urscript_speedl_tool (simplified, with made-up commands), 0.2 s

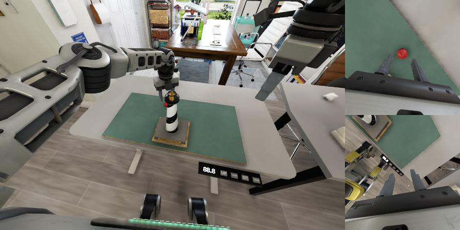R 234 178 238, 0 100 1, 66 0 75, 43. L -30 404 476, 0 100 -1, 93 0 37, 50. Base. Head 4 49. Camera 470, 0 75 66, 100 0 0

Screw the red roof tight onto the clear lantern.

right: speedl(in_tool([0.000, 0.000, 0.000, 0.00, 0.00, 0.00]), a=5)
right: rq_move(156)
left: speedl(in_tool([-0.001, 0.000, 0.017, -0.01, 0.04, 0.04]), a=5)
left: rq_move(147)
set_base([0.000, 0.000, 0.00])
set_head([0.00, 0.00])
